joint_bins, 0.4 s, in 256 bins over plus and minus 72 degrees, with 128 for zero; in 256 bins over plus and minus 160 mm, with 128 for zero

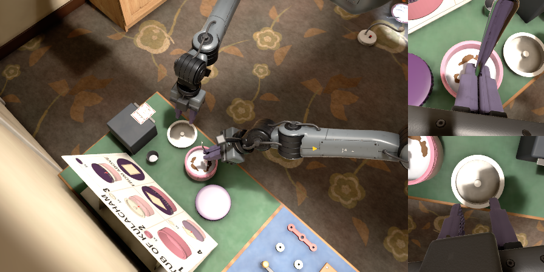R joints -14 4 -20 105 7 -78 -6, 366 -127 106, 20 7 -98, 34 -94 0, 36. L joints 20 33 -73 96 -5 -33 -138, 408 16 100, 47 -48 -74, -71 -70 0, 6. Torso joints 595. Base. Camera 700 254 1109, -30 -27 -92, -70 72 2

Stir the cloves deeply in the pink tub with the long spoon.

128 128 128 128 128 128 128 97 128 128 133 125 117 138 140 1 128 128 128 128
